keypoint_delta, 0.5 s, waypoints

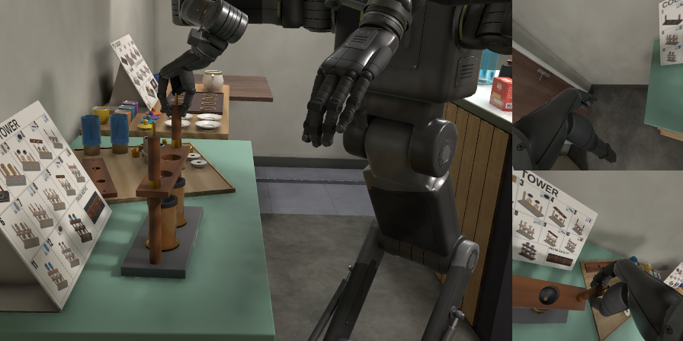R -162 271 1212, 0 100 0, -93 0 37, 13, tips 16 32 124, 24 60 125, 7 61 125, -10 43 56, -22 42 51. L 121 183 754, 0 100 0, 69 0 72, 96, tips 15 12 123, 21 -106 124, 4 -106 125, -13 -107 122, -28 -104 102. Base. Camera 528, 1 31 95, 100 -4 0

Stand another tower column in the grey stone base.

R500500499509500515493501484t500496500i500503500m500504500r500500500l500500500 L500500499 B500500500
